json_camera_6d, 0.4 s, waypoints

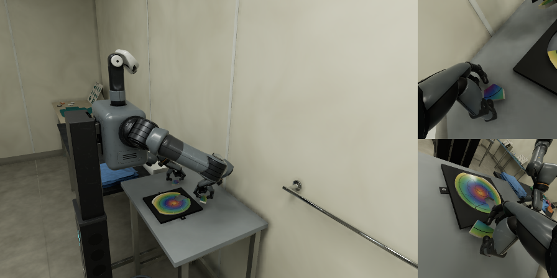R -27 322 1498, -4 94 34, -95 -14 28, 14, tips 16 25 109, 26 65 109, 6 44 66, -13 42 59. L -208 258 1717, -4 94 34, -96 7 -29, 24, tips 17 -18 108, 26 -74 109, 6 -43 74, -13 -40 67. Base. Camera 854, 4 -94 -34
{"right": {"position": [-0.027, 0.322, 1.498], "rotation": [-0.308, 0.314, -0.898, -0.951, -0.141, 0.276], "gripper": 0.014, "thumb": [0.016, 0.025, 0.109], "index": [0.026, 0.065, 0.109], "middle": [0.006, 0.044, 0.066], "ring": [-0.013, 0.042, 0.059]}, "left": {"position": [-0.208, 0.258, 1.717], "rotation": [0.292, 0.340, -0.894, -0.956, 0.066, -0.287], "gripper": 0.024, "thumb": [0.017, -0.018, 0.108], "index": [0.026, -0.074, 0.109], "middle": [0.006, -0.043, 0.074], "ring": [-0.013, -0.040, 0.067]}, "base": [0.000, 0.000, 0.000]}

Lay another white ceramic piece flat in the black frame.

{"right": {"position": [-0.128, 0.306, 1.538], "rotation": [0.336, 0.328, -0.883, -0.941, 0.077, -0.330], "gripper": 0.000, "thumb": [0.020, 0.041, 0.101], "index": [0.025, 0.048, 0.100], "middle": [0.006, 0.045, 0.065], "ring": [-0.013, 0.043, 0.058]}, "left": {"position": [-0.208, 0.258, 1.717], "rotation": [0.292, 0.339, -0.894, -0.956, 0.066, -0.287], "gripper": 0.024, "thumb": [0.017, -0.018, 0.108], "index": [0.026, -0.074, 0.109], "middle": [0.006, -0.044, 0.074], "ring": [-0.013, -0.040, 0.067]}, "base": [0.000, 0.000, 0.000]}
